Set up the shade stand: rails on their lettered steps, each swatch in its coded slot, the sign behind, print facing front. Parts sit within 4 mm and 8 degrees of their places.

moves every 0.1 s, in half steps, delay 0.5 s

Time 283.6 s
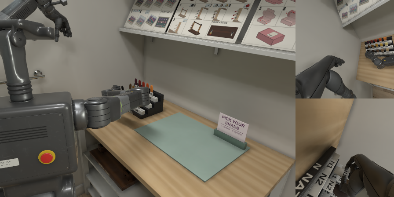C523 R462639595576525560438502578010t517529606i518564608m506545563r490543556l478542551e491601492 L393535525501600508479508403096t515512623i521394624m504394625r487393622l472396602e345535450

R496504496
R497506497
R497506497500502500500
R499506499501504501500
R499504499500506503500
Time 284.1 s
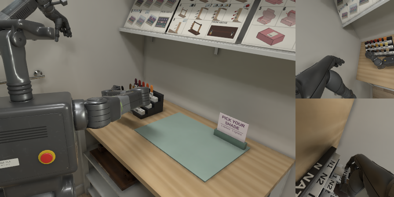C523 R462639594576525560438502578010t517529606i518564608m506545563r490543556l478542551e492601492 L393535525501600508479508403096t515512623i521394624m504394625r487393622l472396602e345535450

R501506499497506506500
R501506499496508507500
R501508499496508504500
R500508500496508504500
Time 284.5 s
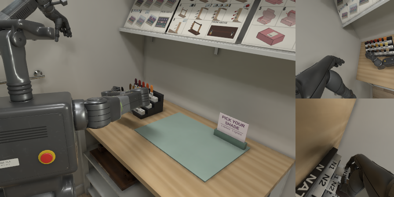C523 R461641594576525559438502579010t517529606i518564608m506545563r490543556l478542551e491602492 L393535525501600508479508403096t515512623i521394624m504394625r487393622l472396602e345535450

R500508500496506504500
R501508499497504506500
R501506499t501504498i501494498
R500502497t500501499i500498499
